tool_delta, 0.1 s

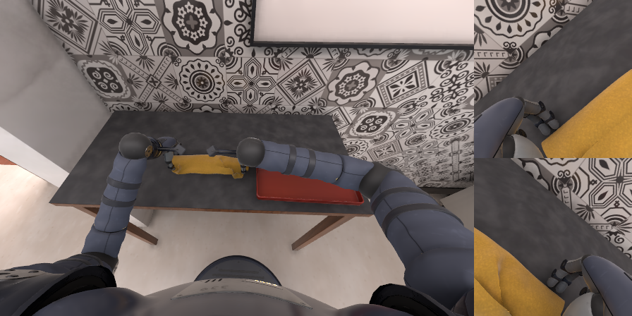R 26 528 371, 0 100 0, 6 0 100, 56, tips 15 12 124, 24 82 126, 6 82 125, -10 41 66, -21 39 60. L -234 529 387, 0 100 0, -6 0 -100, 56, tips 15 -12 125, 24 -82 125, 6 -82 125, -10 -40 66, -21 -39 59. Base. Head 3 53. Camera 545, 0 80 60, 100 0 0

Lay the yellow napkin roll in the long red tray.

R500500500500500500489t500506500i500495500m500495500r500500500l500500499 L500500500500500500488t500493500i500505500m500505500r500500500l500500500 B500500500
